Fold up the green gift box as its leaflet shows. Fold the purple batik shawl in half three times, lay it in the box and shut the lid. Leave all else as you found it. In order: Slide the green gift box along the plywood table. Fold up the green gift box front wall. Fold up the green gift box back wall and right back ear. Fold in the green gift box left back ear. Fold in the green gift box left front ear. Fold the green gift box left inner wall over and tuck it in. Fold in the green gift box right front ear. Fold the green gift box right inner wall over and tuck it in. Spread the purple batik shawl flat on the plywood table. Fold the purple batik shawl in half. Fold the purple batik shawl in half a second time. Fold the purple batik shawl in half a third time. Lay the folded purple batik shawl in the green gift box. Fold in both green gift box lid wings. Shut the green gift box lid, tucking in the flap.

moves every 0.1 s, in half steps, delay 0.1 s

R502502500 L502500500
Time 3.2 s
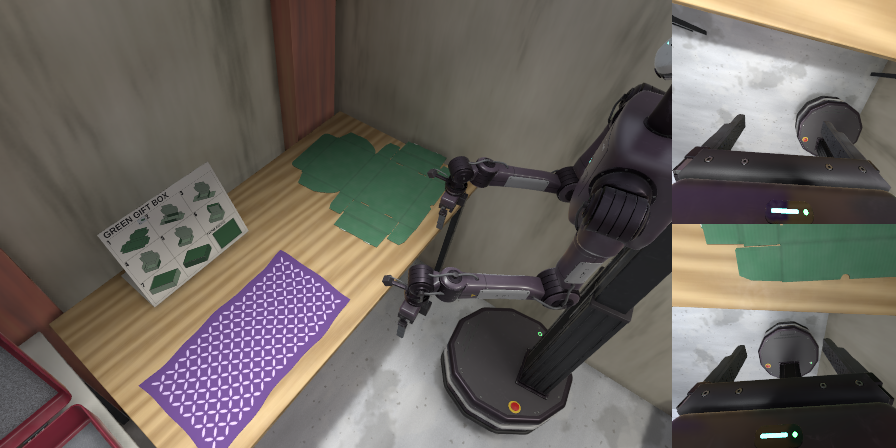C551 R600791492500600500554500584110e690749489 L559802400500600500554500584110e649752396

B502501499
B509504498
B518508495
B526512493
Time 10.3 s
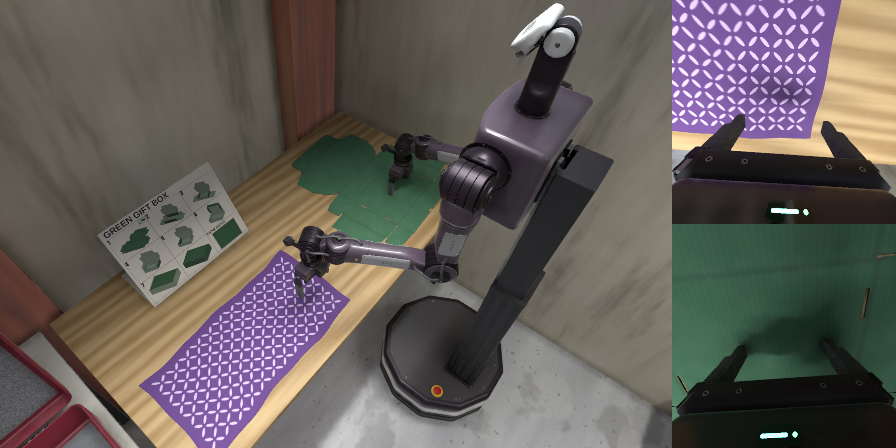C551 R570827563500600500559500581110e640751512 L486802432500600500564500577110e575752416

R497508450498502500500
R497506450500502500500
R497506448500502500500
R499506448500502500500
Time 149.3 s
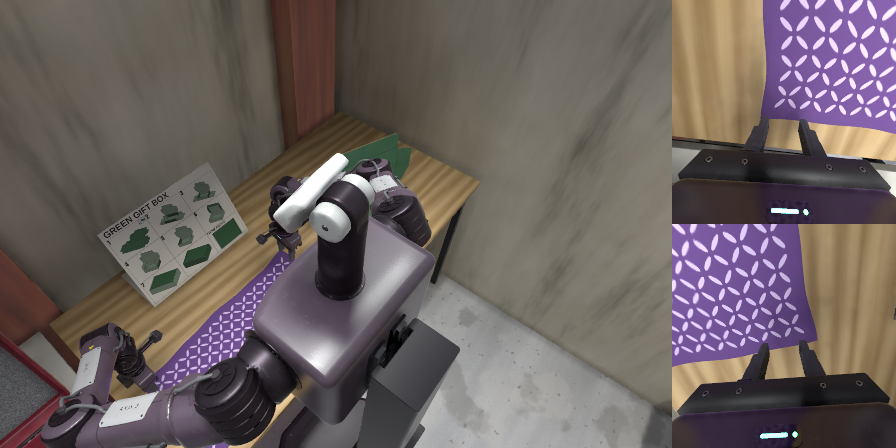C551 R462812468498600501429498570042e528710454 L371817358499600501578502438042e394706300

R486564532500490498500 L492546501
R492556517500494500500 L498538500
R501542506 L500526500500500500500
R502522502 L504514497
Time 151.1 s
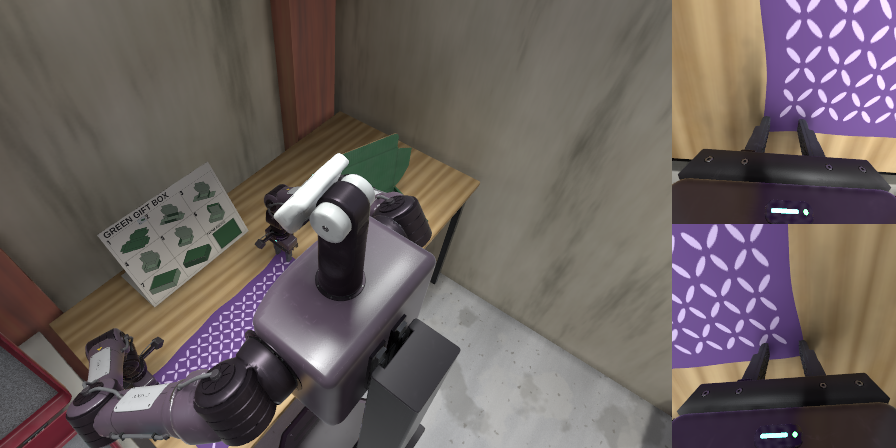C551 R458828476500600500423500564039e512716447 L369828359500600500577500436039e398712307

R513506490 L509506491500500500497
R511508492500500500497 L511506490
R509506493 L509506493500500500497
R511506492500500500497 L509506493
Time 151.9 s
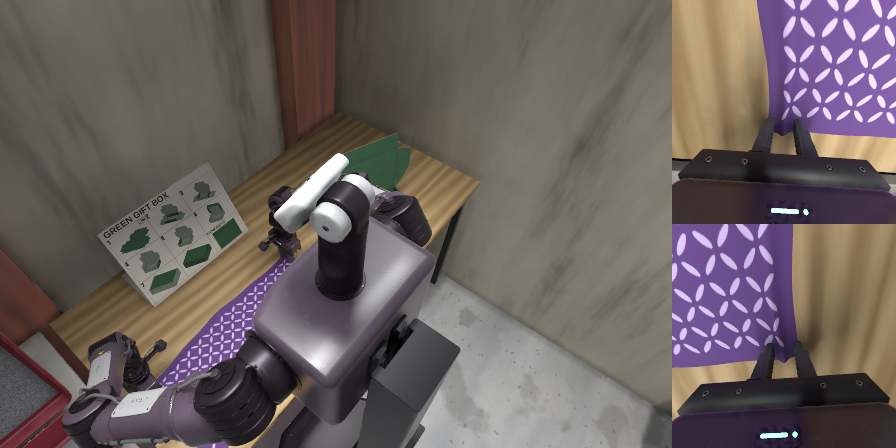C551 R461828473500600500423500564027e517716448 L372828356500600500576500435027e397712304

L503506495500500500497
R504506497500500500497
L502506498500500500497
R502506500500502500497
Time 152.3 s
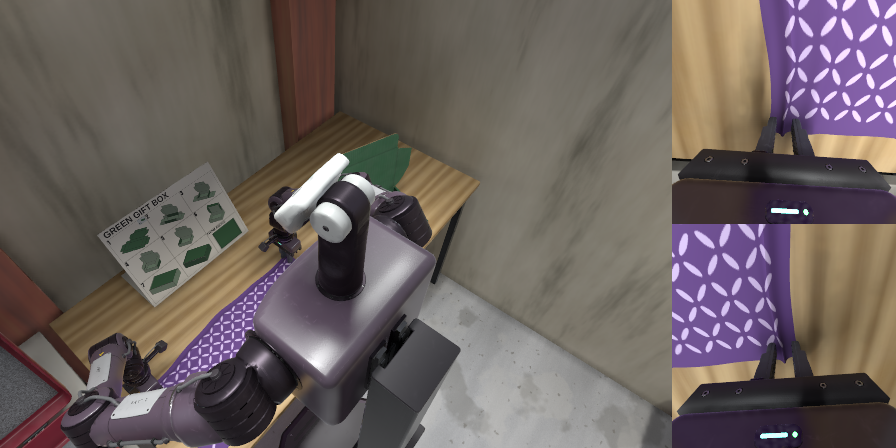C551 R461828473500600500423500564021e517716448 L372828356500600501576501435018e397711303

L502506498500500500497
R502506500500500500491 L502506498498500500491
R502506500500500500491 L502506498498500500492
R504506499500500500495 L502506498500500500495
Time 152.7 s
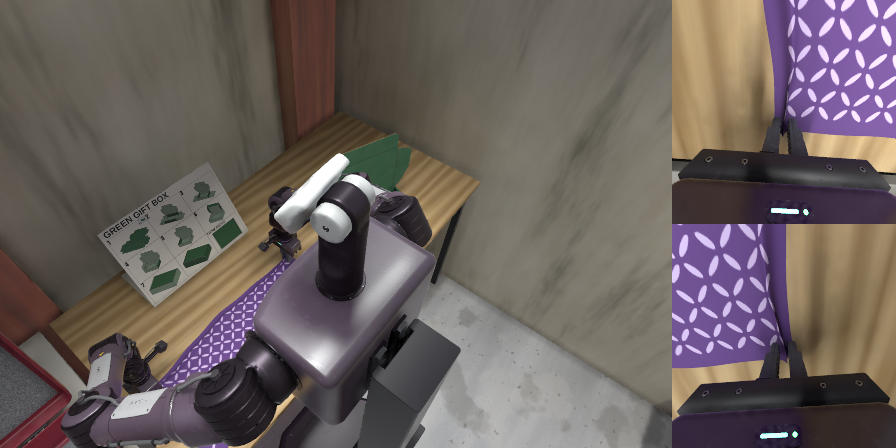C551 R461828473500600500424500564010e517716448 L372828356500600500576500435009e397711304

R504506499500500500495
R502506500
hold
hold
R504496497502500502500 L503496495502500502500
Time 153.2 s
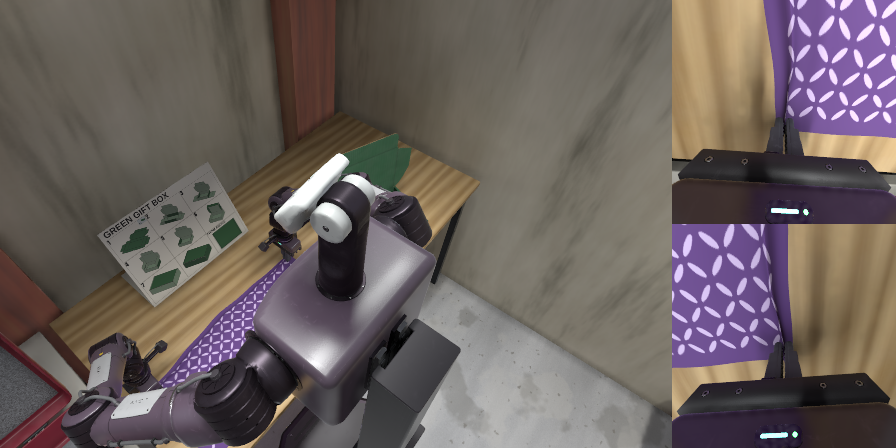C551 R461828473500600500423500564003e517716448 L372828356500600500576500435003e397711304

R508482497505500505500 L505482495505498505500
R511466492507500509500 L507466493507498509500
R516454488510500511500 L512454488510500513500
R520454485510500513500 L516452486510500513500
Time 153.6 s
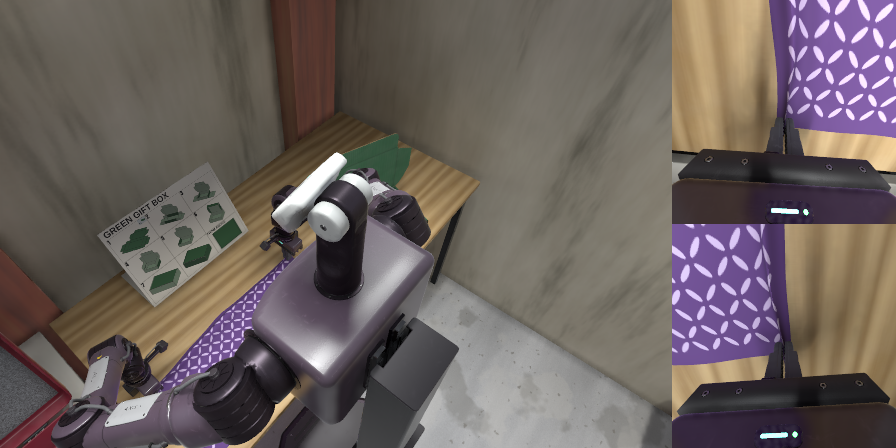C551 R462824472496600503423495564003e525714451 L373824356496600503577505436003e396709297

R520456485510500513500 L518456483510500513500
R524460481510500511500 L522460481510500513500
R525462478510500511500 L527464478510500511500
R529466476510500513500 L529468474512500511500
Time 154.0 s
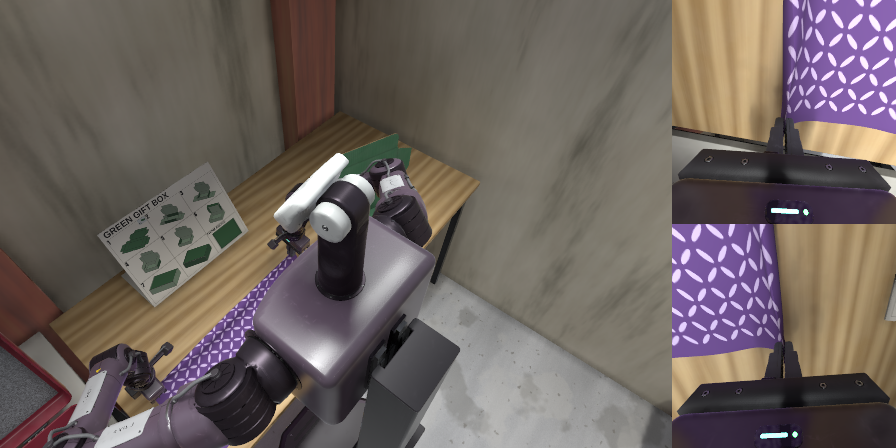C551 R467813469487599511424483563003e541709455 L377813352486598511575518437003e396703283

R533472473510500513500 L532472471512500512500
R534478471510500513500 L534478469510500513500
R536482469510500513500 L534482471510500513500
R536484469512500512500 L538486468510500511500
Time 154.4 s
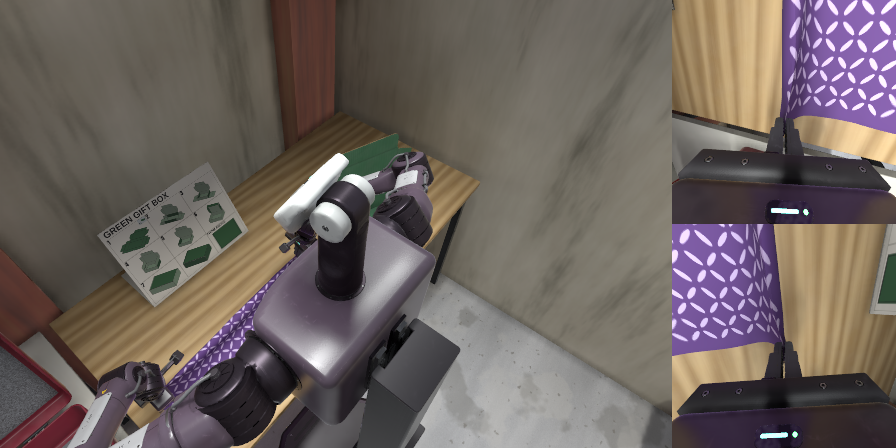C551 R474806462477595520427470561003e559702454 L385806346476595520573531439003e400697267

R538488468512500512500 L538488468512500512500
R538492466510500513500 L538492466512500512500
R538496466510500513500 L540496466510500513500
R538502466510500513500 L538502468510500513500
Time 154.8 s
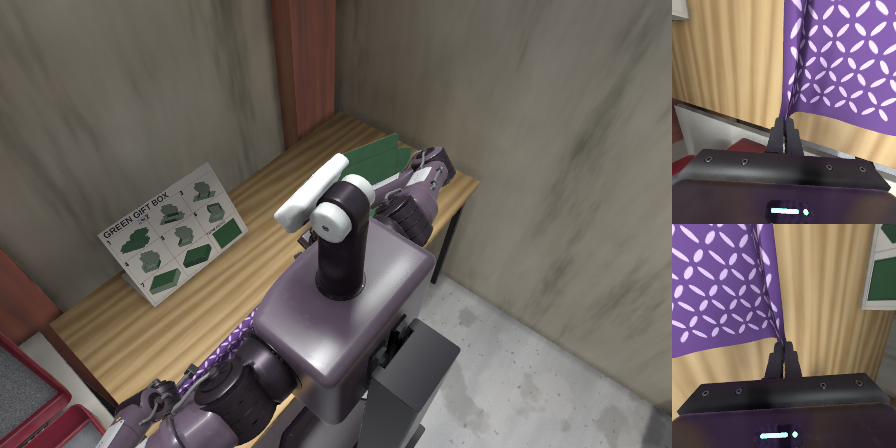C551 R483803455468591527431458558003e569696452 L393803339467591527570542442003e405693257

R538508466510500513500 L538508468512500512500
R538512468512500512500 L536514469512500512500
R538516468512500512500 L536518469512500512500
R534520471510500513500 L534520469512500512500
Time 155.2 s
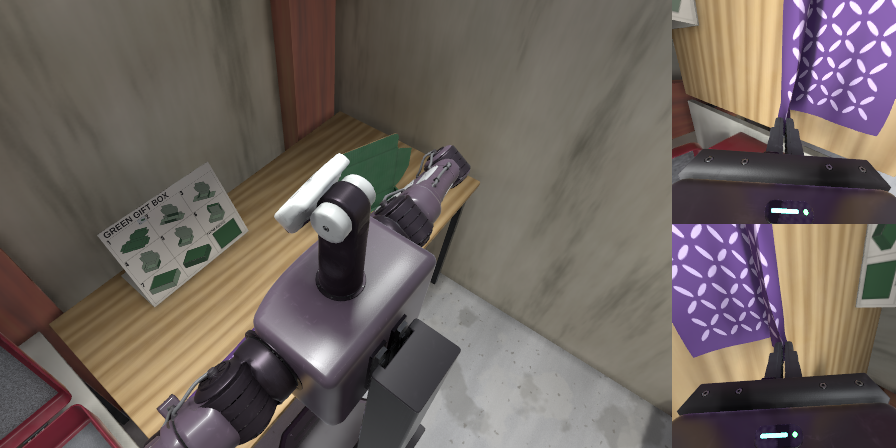C551 R490804449461586533434449555003e574695449 L401805333460586533566551445003e408693254

R534524471510500513500 L534522471510500513500e502532512
R533528473512500512500 L531526474510500513500
R529532476512500512500 L527532476510500513500
R527536478510500511500 L527538474510500511500
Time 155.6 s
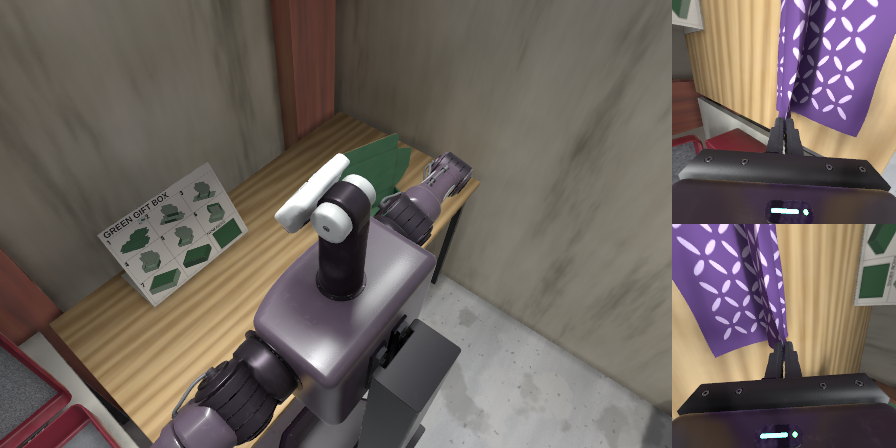C551 R498810442452578540440438550003e575702446 L409810326452578540560562450003e409703256

R526538480508500511500e484546488 L525540478510500511500
R522542481507502509500 L522542481507498509500
R518544483507502507500 L518544483505498505500
R514538488 L514538488503500504500
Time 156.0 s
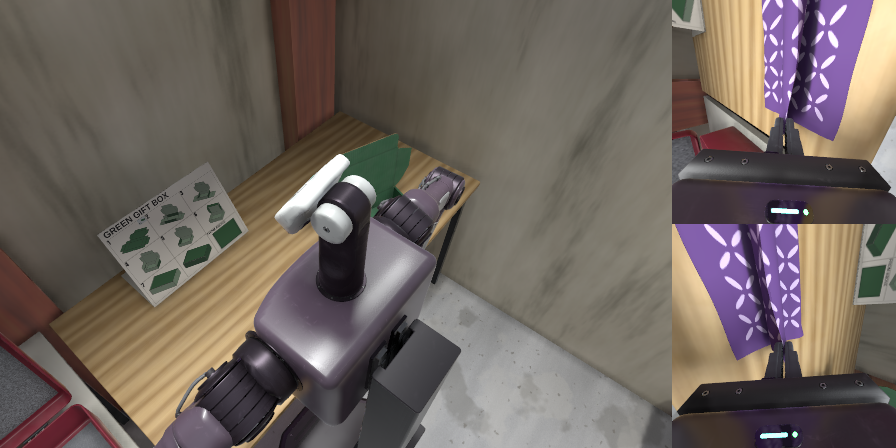C551 R503817438447573544444431547003e572710444 L414818322447573544556569453003e412712260

R509528493502500502500 L509528493503500504500
R505516495 L506514497
L502506500
hold
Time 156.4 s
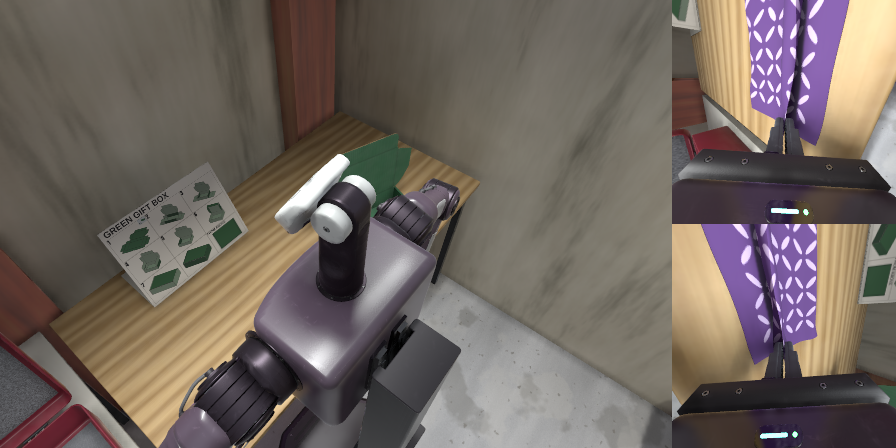C551 R505823436446571546446429546003e571715441 L416824320446571545554571455003e414718262

hold
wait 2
R500502502
hold
R502502502
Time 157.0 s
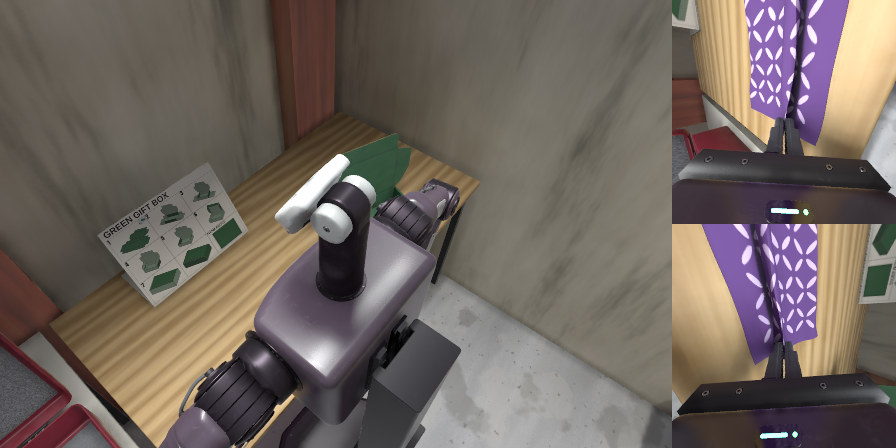C551 R505823437446571545446430546003e571715441 L416824320446571545554571455003e414718262

hold
hold
hold
R502502500500500500513 L500500500500500500513
R502500500 L500498498
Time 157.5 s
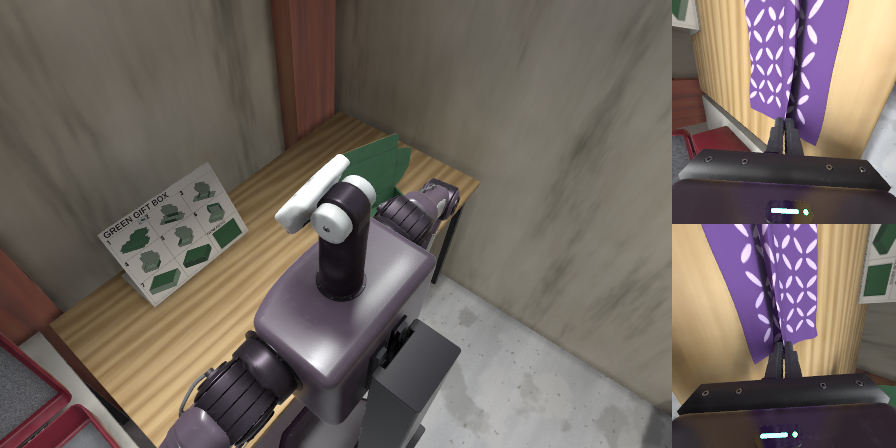C551 R505824437446571545446430546003e571715442 L416824320446571545555571455003e414718262

R502498498 L502498498
R502498498
R502498498500500502500 L502500500
R502500498 L504498497500502500500
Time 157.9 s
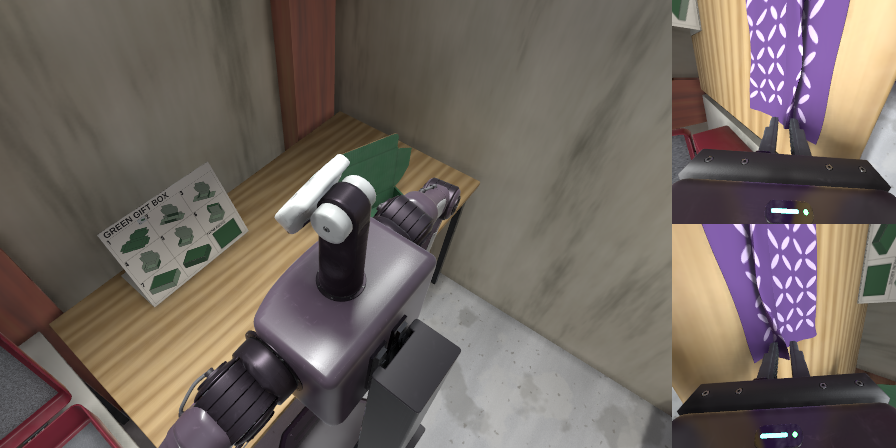C551 R506823437446571545446429546016e571715442 L416823320446571545555571455016e414717262

R507500493 L507498493
R514500488 L512500488
R522496483500500498500 L522496483
R524490481498500498500 L526492480498500498500
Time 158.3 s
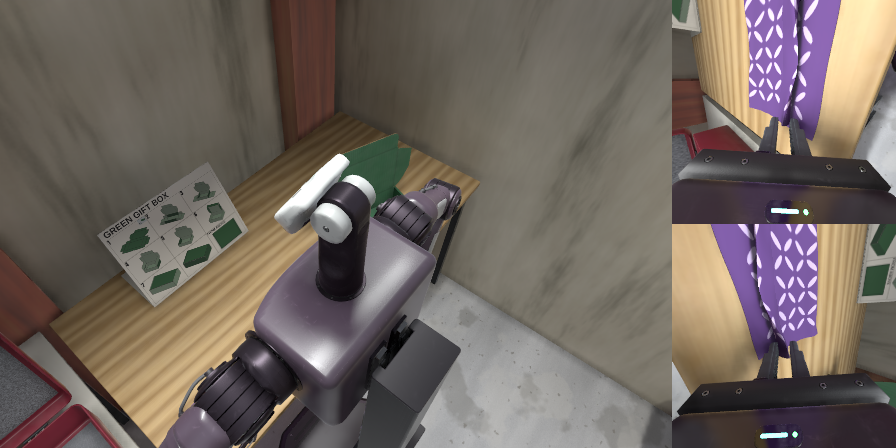C551 R508822435446571545446429546016e572715441 L418823318446571546554570454016e415717261

R518484483495500495500 L518484485495500495500
R509478491493500493500 L509478491493500493500
R504480497493500493500 L503480495493500493500
R502486500495500495500 L502486500495500495500
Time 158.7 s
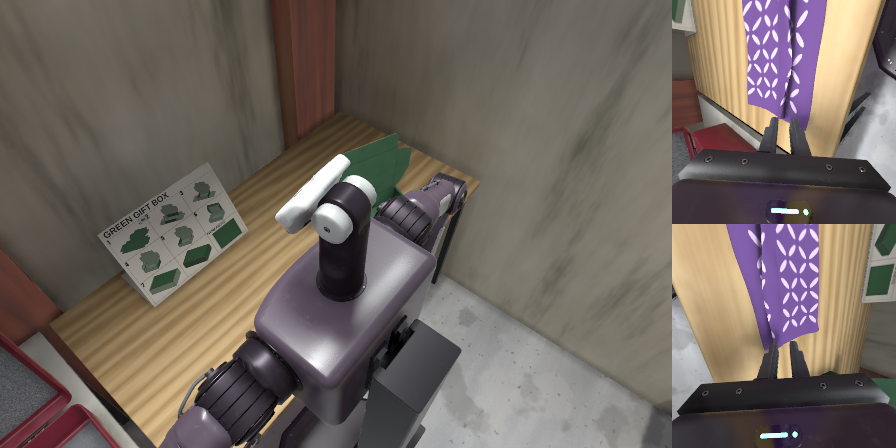C551 R511818432450575542442434549016e575709443 L422818315450576542558566451016e414712257

hold
R500500498
hold
hold
R498504500497500494484 L497502505495500495484
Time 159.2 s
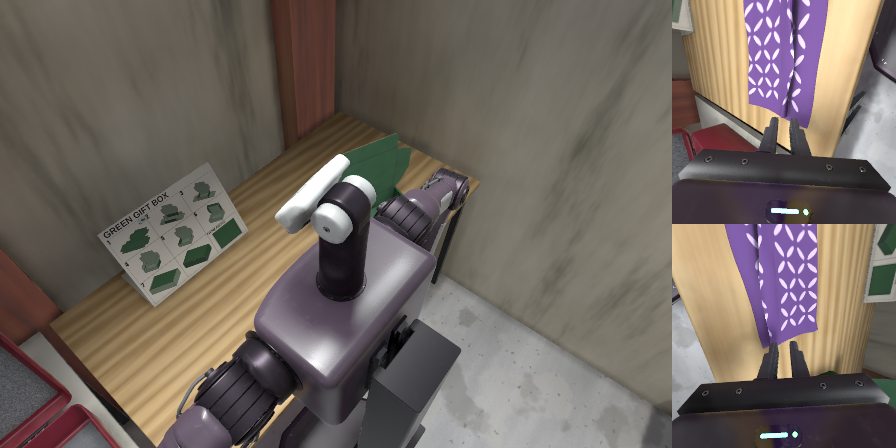C551 R511817432450576541442435549016e575707443 L422817315451576541558564450016e413710257

R496504503493500491500 L491504509492500489500
R495504505488500486500 L484506516488500486500
R492508503483500482500 L485506520485500482500
R491508505483500480500 L483506521483500480500
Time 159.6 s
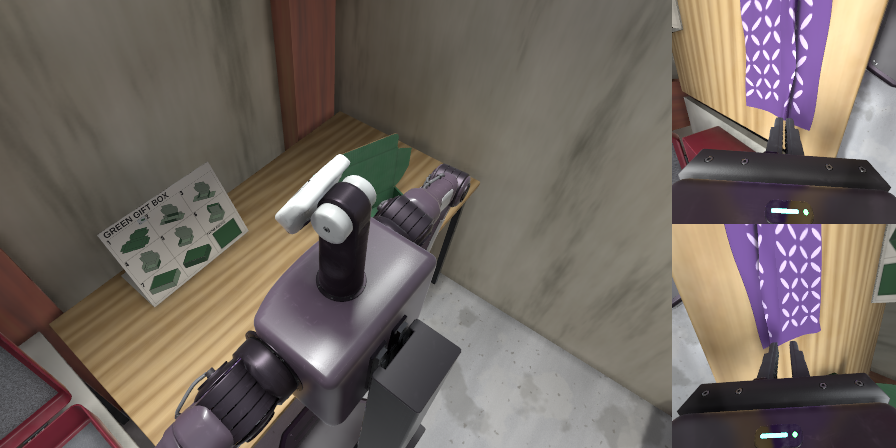C551 R510817433457583536437444553016e576703446 L419818318458583536563556446000e410704256

R493506505483498480500 L484506518483500480500
R493506505483498480500 L486506516483500480500
R493508505483500478500 L488508514483500478500
R494508503481500478500 L489508512483500478500
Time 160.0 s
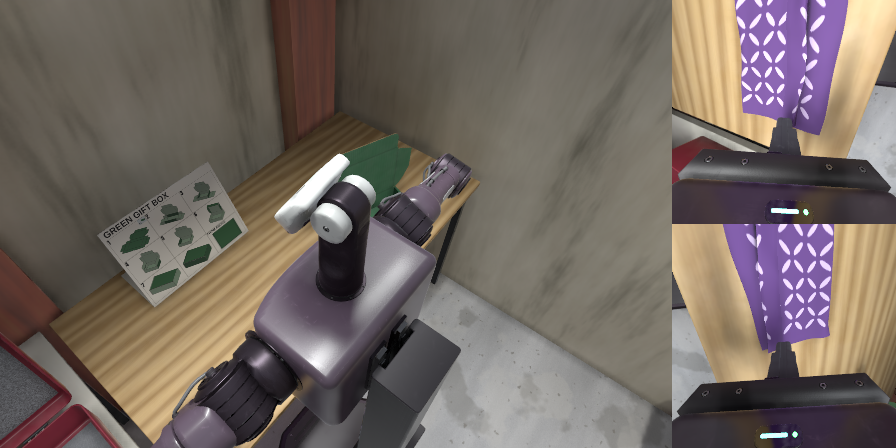C551 R508818434468591526430459558000e575699447 L416818322469591526570541441000e408700256

R494508503481500480500 L489508510483500480500
R493512505483500480500 L489510508483500480500
R493516507483500478500 L493516507481500478500
R495524505483500478500e455526512 L493524505481500478500
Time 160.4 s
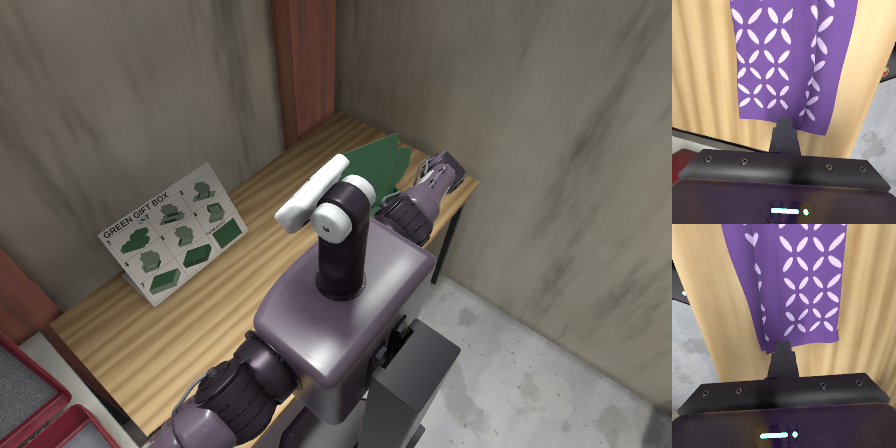C551 R506820435483598514425478563000e571700450 L413820325483598515575522437000e405700260

R496528503483500480500 L496528503483500480500
R498530500486500484500 L502530500486500484500
R504528497490500489500 L504528497490500489500
R505516495495500495500 L507516493
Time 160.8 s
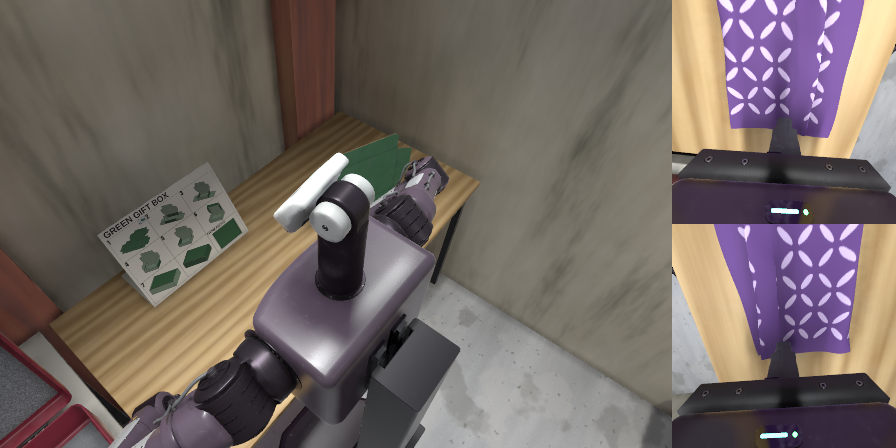C551 R505826436498600502424497564000e562706451 L412825326498600502577503436000e402705268

R509506493 L512506488
R514504488 L518504483
R516504488 L522504481
R516504488 L523504479
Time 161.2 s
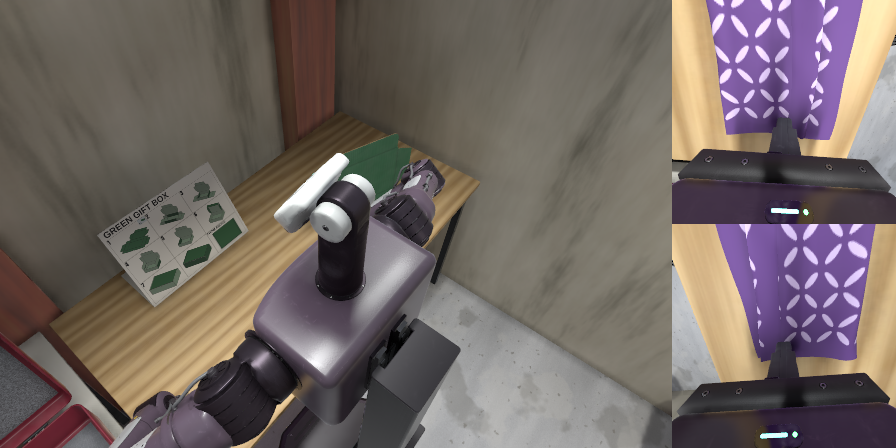C551 R506827435500600500424500565000e561707451 L414827324500600500577500436000e403706269

R518504485 L521504479
R520504485 L523504479
R520504485 L523502479
R518504485 L523502479
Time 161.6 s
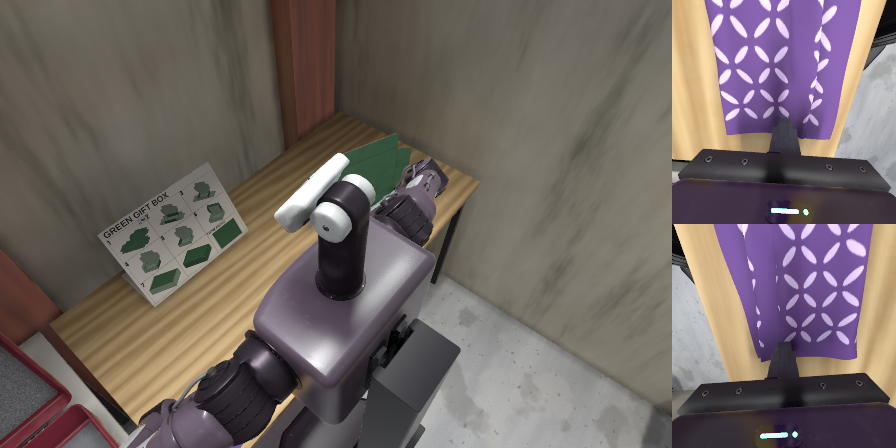C551 R509827433500600500424500565000e563707451 L418827320500600500577500436000e404705266

R518504485 L523504479
R520504487 L521504479
R520504487 L521502479
R516504488 L518504481
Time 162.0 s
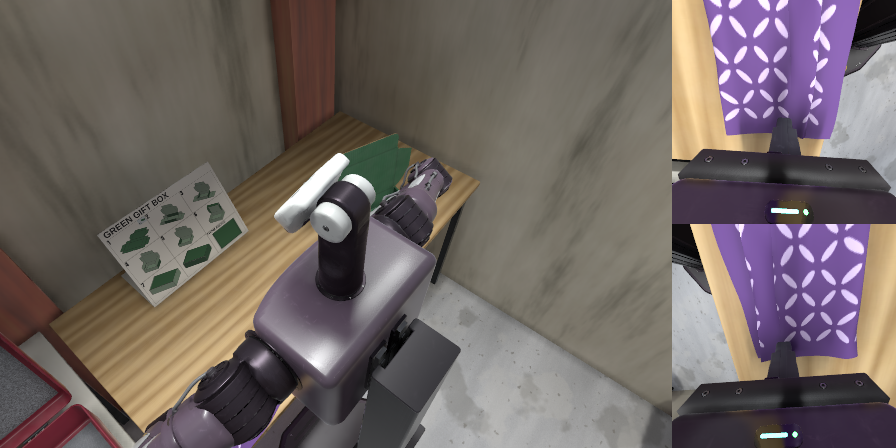C551 R513827430500600500424500565000e565706450 L423827316500600500577500436000e405704263

R513504490 L512504488
L507502493
hold
hold
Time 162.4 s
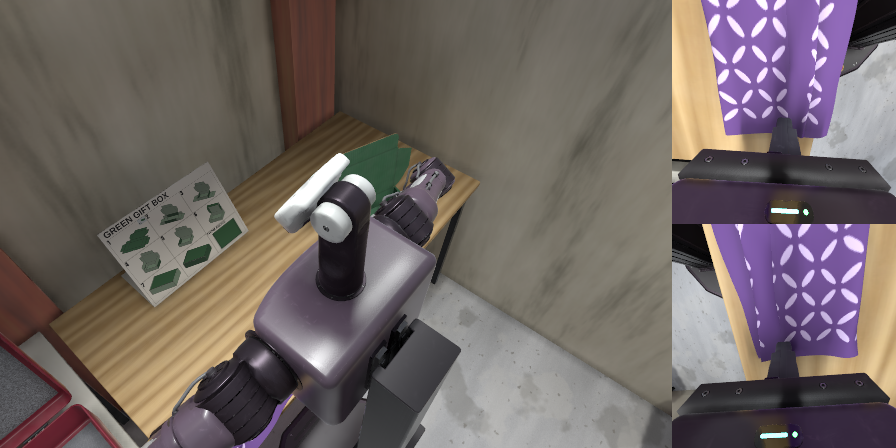C551 R515827429500600500424500565000e566705450 L425827313500600500577500436000e406703262

hold
R500504502 L494504503
R495504507 L487504510
R488504514 L476504519
R480504519 L469504526500500500500
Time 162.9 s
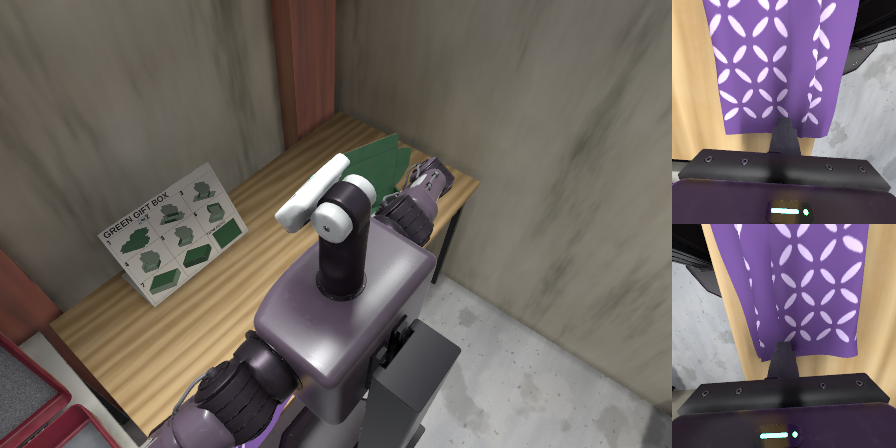C551 R514827430500600500424500564000e565706450 L424827315500600500577500436000e405704263

R476504519 L466504529
R478504519 L466504529
R478504519 L468504529
R478504519 L468504529
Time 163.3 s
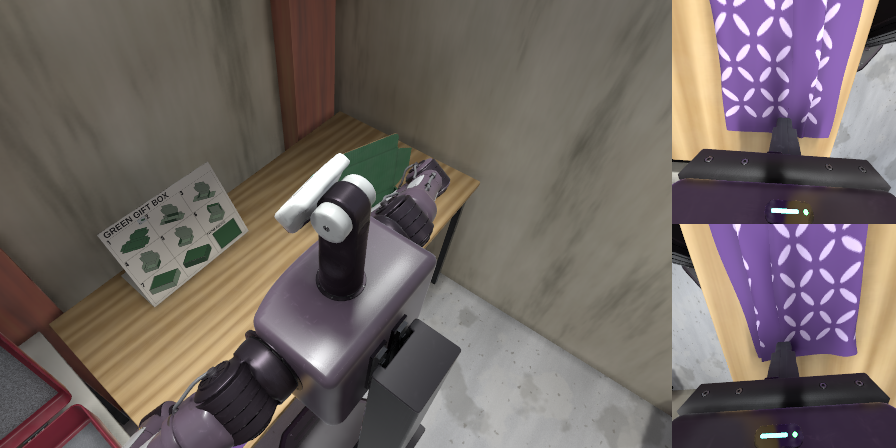C551 R510827433500600500424501564000e563707451 L418827320501600500577499436000e404705266

R478504519 L466506529
R478504519 L468506529500502500500
R482504517 L473506524
R488502512 L480504517500500502500
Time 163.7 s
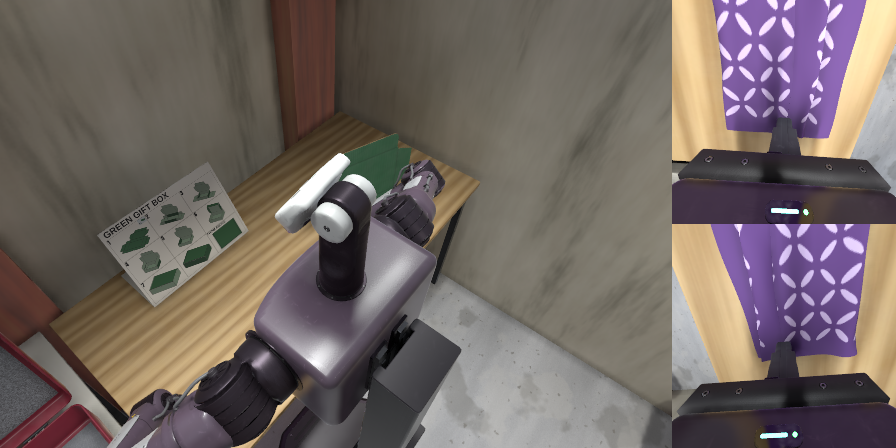C551 R504827437500600500424501565000e560708451 L410827326501600500576499435000e402707271

R495498507 L489498510
R498492500 L497494505
R505492495500498500500 L502494500500500500500
R509498493498498498500 L505498495498500498500
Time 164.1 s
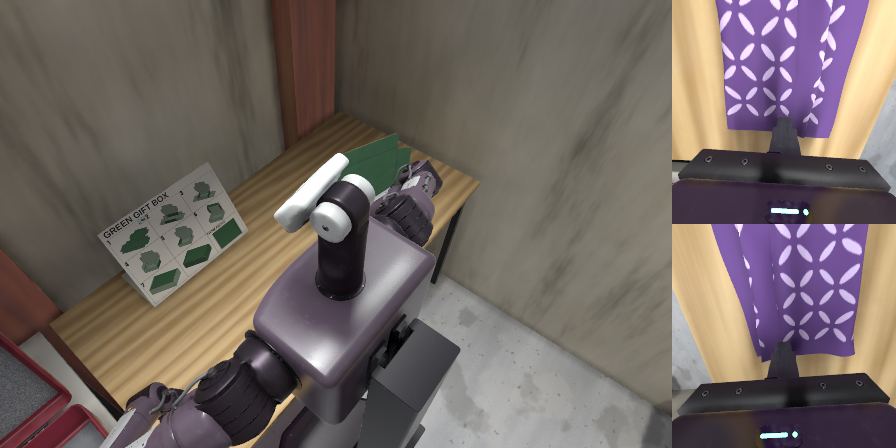C551 R503826439500600500424500565000e559708451 L408826328500600499576499435000e402707272

R507506493498500498500 L504506497497500496500
R504512497500500498500 L502512500
R502514498500500498500 L500514500e495502511
R502512500 L502512498
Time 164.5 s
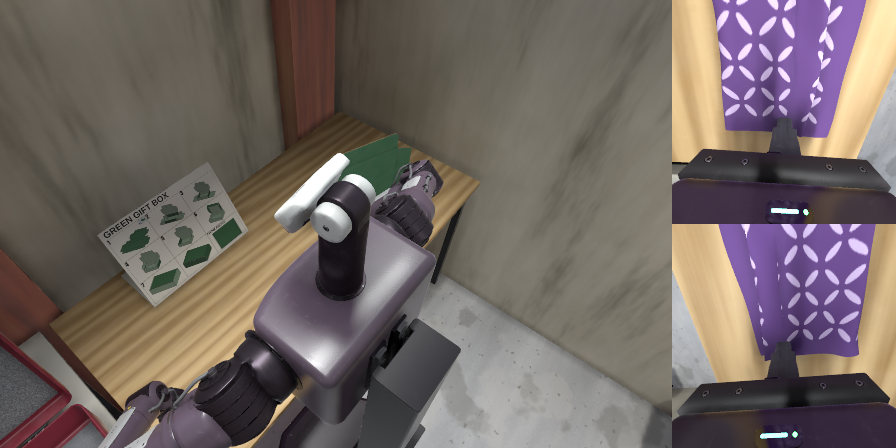C551 R504827438502600499423502564000e559708451 L409827328502600498576497435000e402708273

R502510500 L502512498
hold
hold
R509510493500500500540 L511512490500500500540
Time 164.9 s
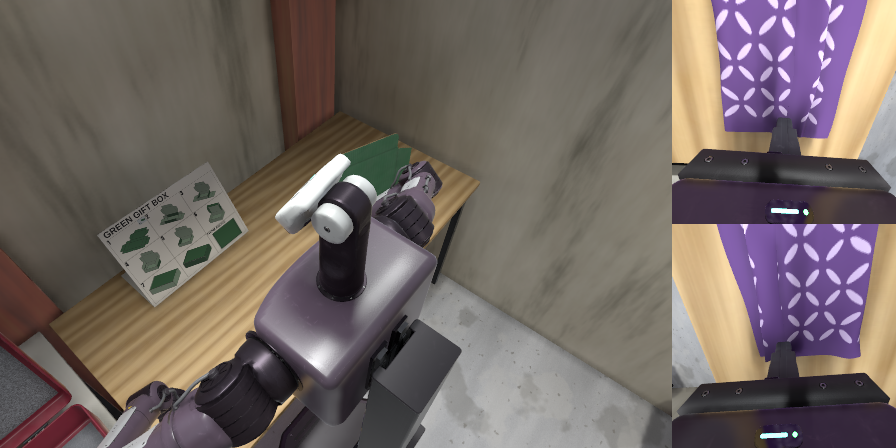C551 R504827438502600499423502564000e559709451 L409827328502600498576497435000e401707273

R518510487500500500540 L520512481500500500540
R526510480500500500540 L528512472500500498540
R528510480500500498540e506494501 L530512470500500498540
R528510480498500498540 L530512470498500500540
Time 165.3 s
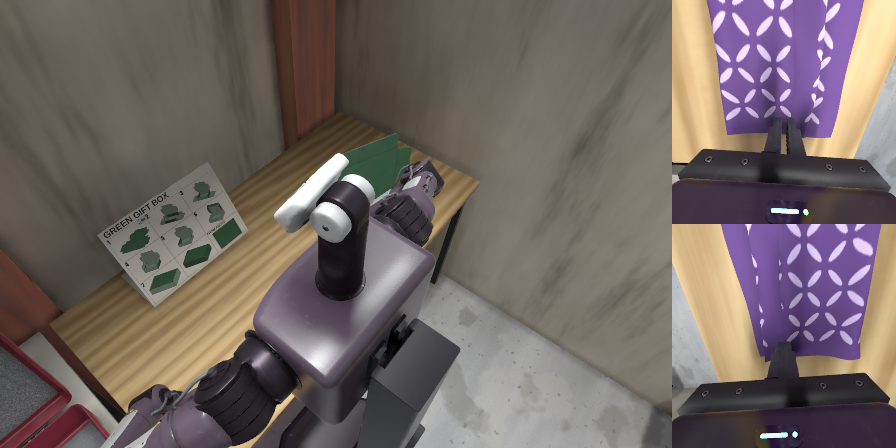C551 R506827436501600499423502564000e561708451 L411827326502600499576498435014e402707271

R522510485500500500540 L526512472498500500540
R513510492500500500532 L517512479498500498533
hold
hold
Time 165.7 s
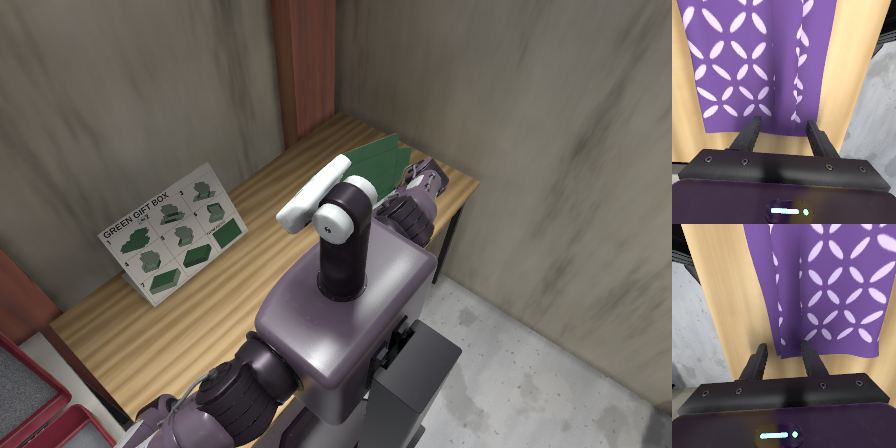C551 R511827433502600499423502564055e563707451 L416827321501600499576498435072e403706268

hold
R500502502 L498502498
R500492502 L498492498498500498500
R500486502500502500500 L498484500500500498500
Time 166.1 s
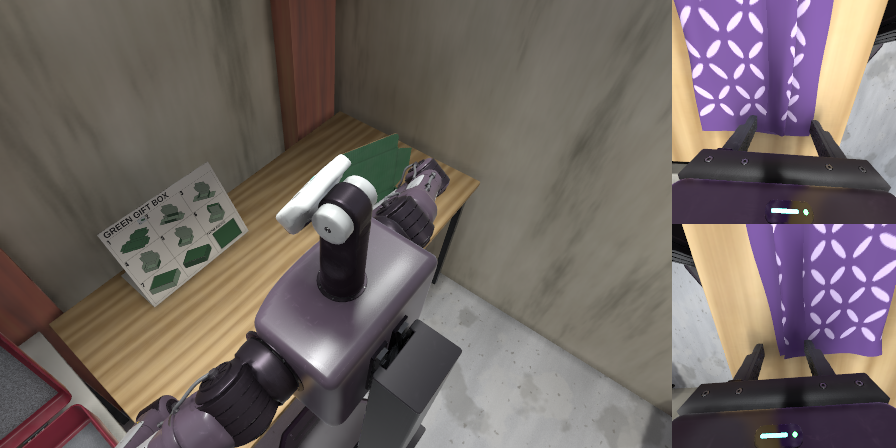C551 R511827433502600499423502564058e563706451 L416827321501600498576498435076e403706268

R502482500 L502480500
R504488499 L502488498
hold
hold
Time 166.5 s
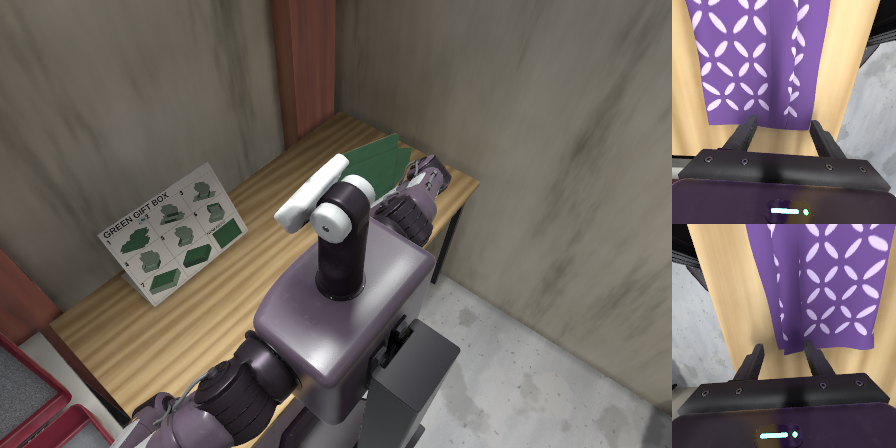C551 R511824433502600499424502565058e564704451 L416823321502600498576497435076e403704266

hold
R500502498
hold
R501502496 L504502497
hold
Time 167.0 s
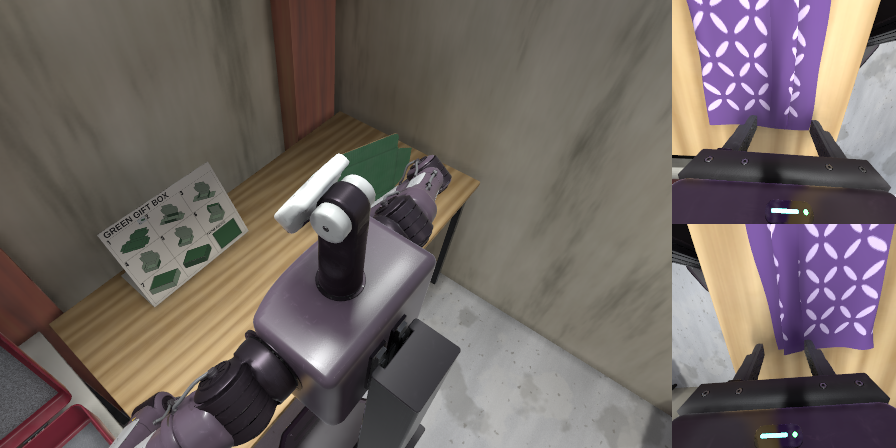C551 R510824434502600499424502565058e564704451 L416823321502600498576497435076e403704266

hold
R500502498 L502502500
hold
hold
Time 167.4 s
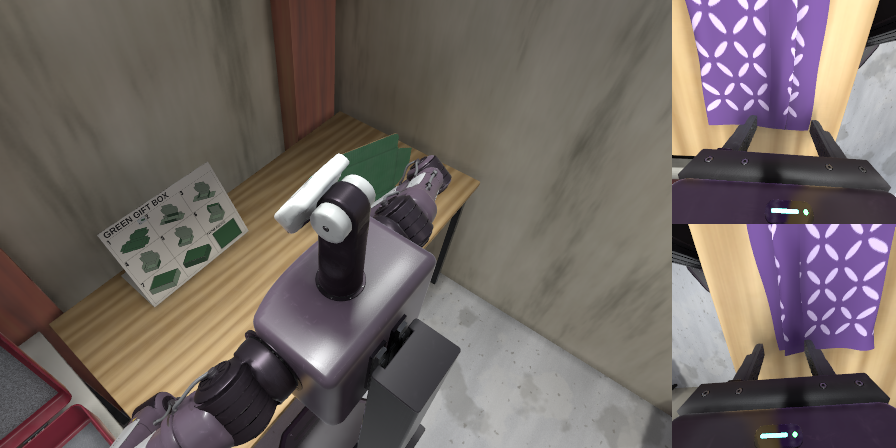C551 R510824433502600499424502565058e564704451 L416823321502600498576497435076e403704266

R496502503502500502482 L498500502500498502464
R493500507 L493500507
R487498510 L488500514502500502500
R482498515 L484498516
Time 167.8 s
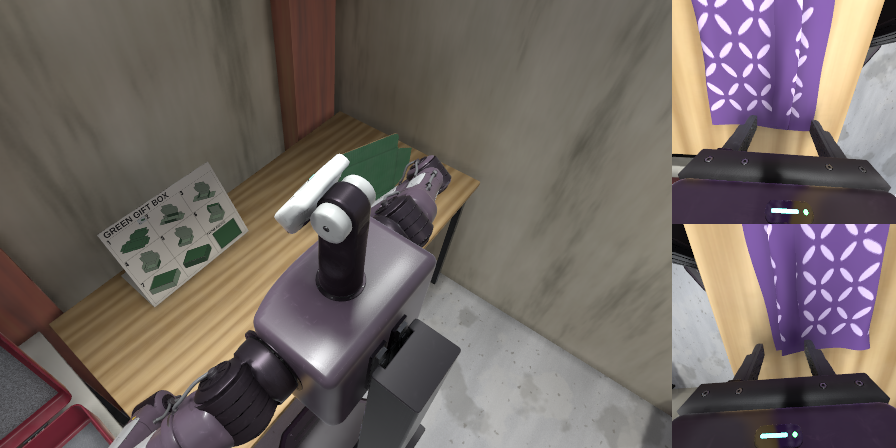C551 R509823435501600500424501565058e563705451 L414823323501600499577498436068e403704267

R480500515500498500500 L482498517
R482502515 L482500517500500502500
R482502515 L484502516
R480502515 L484504514
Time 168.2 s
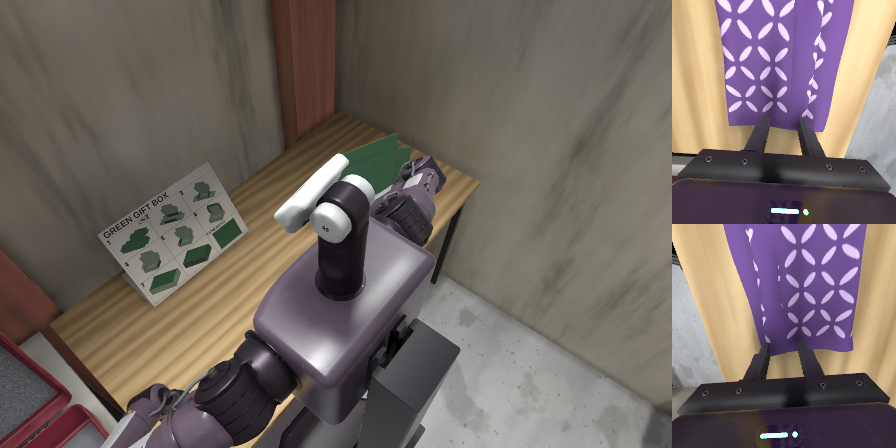C551 R504823438501600499423501564040e561706452 L411823326500600499577499436040e402705269

R484508514502500502500 L486510512
R489518510 L489518510
R495524505500500500500 L495524505
R498526502 L500524500
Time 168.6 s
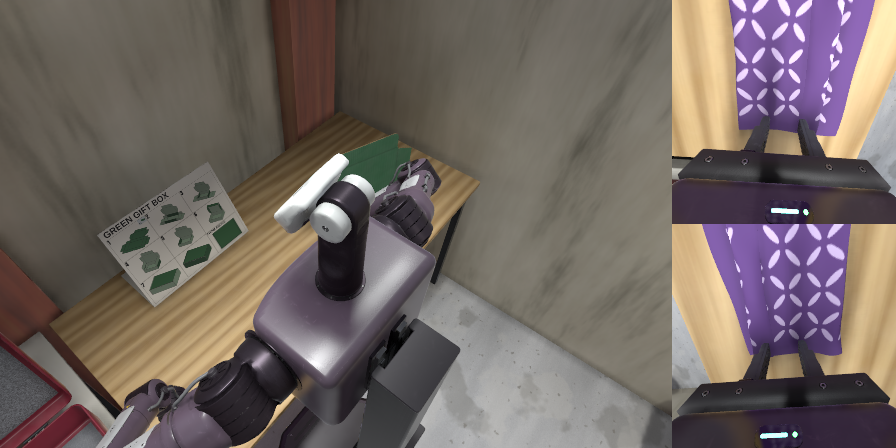C551 R501825440500600500423500564040e558708452 L408825329500600499577499436040e401707272

R500522498 L502520498
R502516498 L502516498
R502518498 L502516498
hold
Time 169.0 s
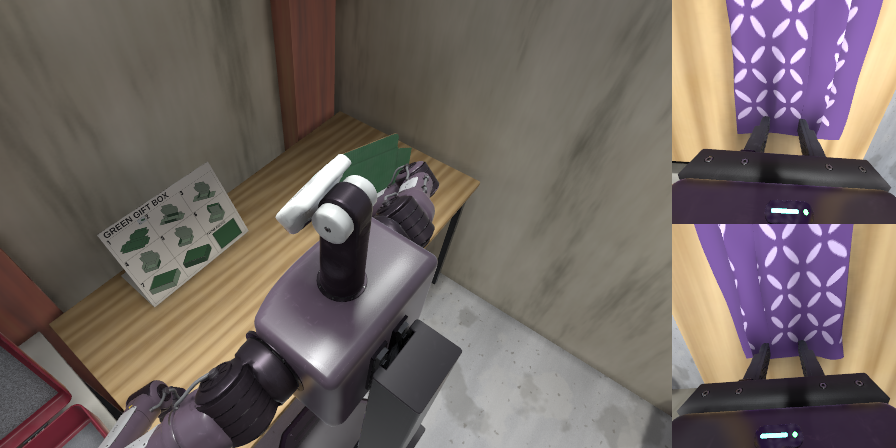C551 R501827441501600500423501564040e557709452 L407827329500600499577499436040e401708273

hold
R509518493500500502540 L511516490502500502540
R516518488500500502540 L518516483502500502540
R524518483500500500540 L525516476500500500540
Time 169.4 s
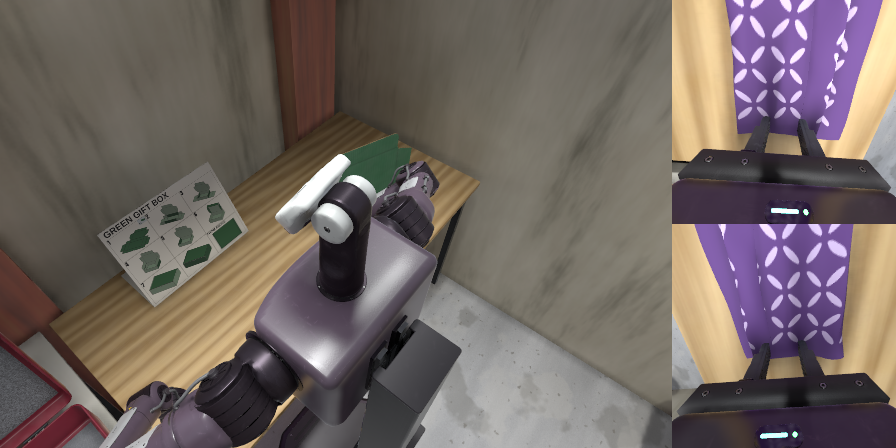C551 R501827441500600500423500564039e557709452 L408827329500600500577500436039e402708273

R529518478500500500540 L528516472500500500540
R529518478500500500540 L528516472500500500540
R528518480500500500530 L524516472500500500540
R520518487 L517516479500500500540
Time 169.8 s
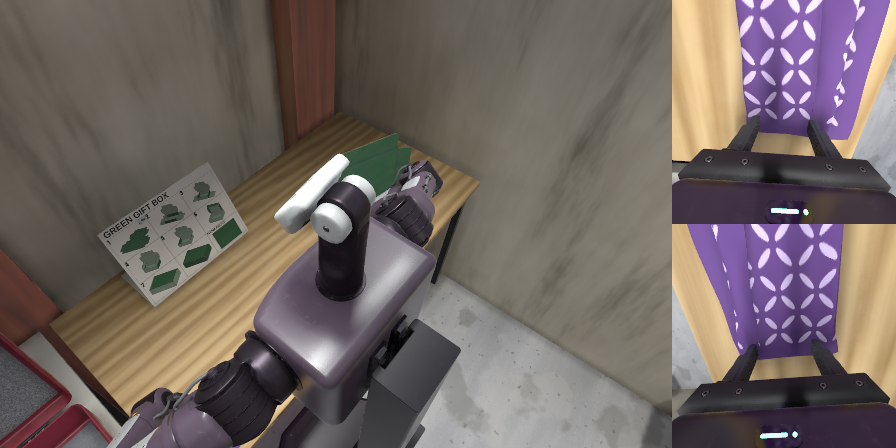C551 R504827438500600500423500564076e559709451 L412827325500600500577500436075e403707270

hold
R511518494
hold
hold
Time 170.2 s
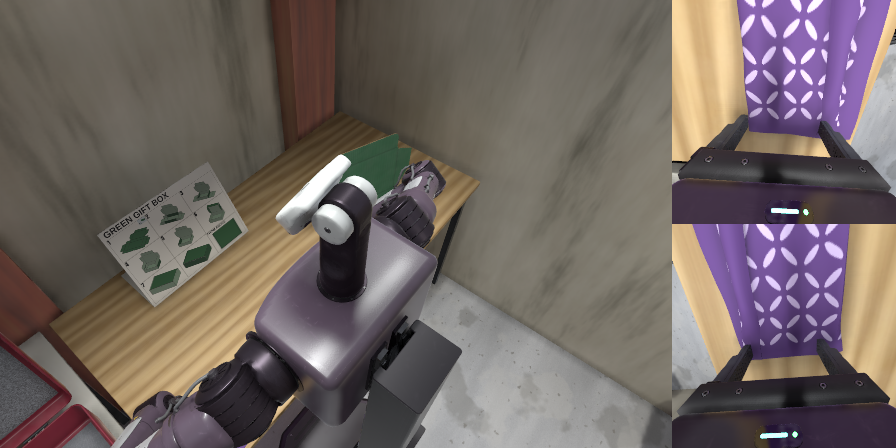C551 R506827436501600500423501564092e561708451 L414828324501600499577498436107e403707269

hold
L503514495
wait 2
R504508499 L503504495
R506498499500500498500 L503496495
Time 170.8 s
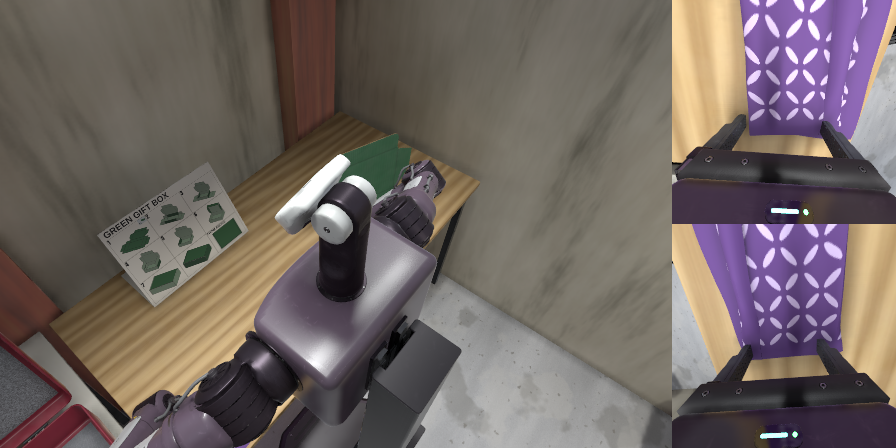C551 R506827436501600500423501564092e561708451 L414828324502600499577498436107e403707269

R504488499 L500486498e497484492
R504480497498502500500 L500480498503502504500
R502486498
R500496498500500500500 L502498500
